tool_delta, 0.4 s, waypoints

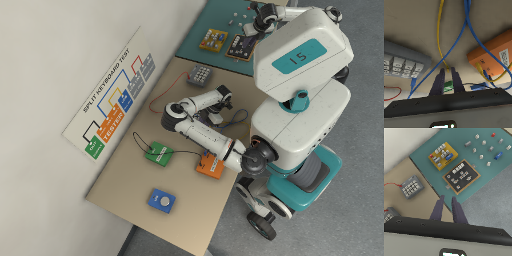R 127 1037 1027, -27 91 31, 94 17 31, 24. L -151 1193 628, -55 77 -33, 52 0 -86, 21. Base. Camera 2017, -12 87 48, 99 14 0

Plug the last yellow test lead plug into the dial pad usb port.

R500500500 L503500509500500500500 B500500500
